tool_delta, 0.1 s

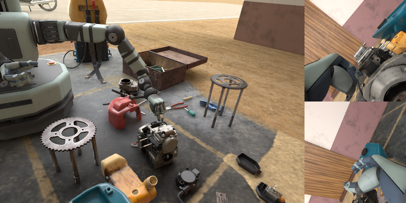R -345 224 529, 96 -29 0, 11 37 -92, 34, tips 13 16 105, 19 63 105, 6 62 105, -9 34 55. L 62 489 682, 27 82 -51, -38 58 72, 0, tips 18 -37 68, 14 -40 105, 5 -37 62, -8 -34 56. Camera 646, 3 51 86, 100 -6 0

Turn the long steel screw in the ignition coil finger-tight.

R500500500500500500499t500499500i500500500m500500500r500500499 L503502503t500500500i500500500m500500500r500500500
